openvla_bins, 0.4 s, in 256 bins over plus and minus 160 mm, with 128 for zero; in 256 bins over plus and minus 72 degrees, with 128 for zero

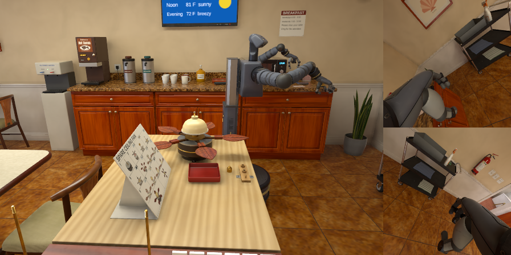R 913 -226 1821, 9 95 30, 96 -1 -26, 29, tips 16 16 107, 16 77 107, 6 43 75, -10 40 66, -22 39 60. L 959 -569 2485, 18 93 32, -98 17 6, 54, tips 14 -12 124, 24 -81 125, 6 -81 125, -10 -40 66, -21 -39 60. Base. Camera 1437, -1 -95 -32

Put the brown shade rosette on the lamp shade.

128 128 128 128 128 128 77 128 128 128 128 128 128 128 128 128 128 128 128 128 128 128 128 128 128 128 128 128 145 128 128 128 128 128 128 128 128 128 128 128 128 128 128 128 66 128 128
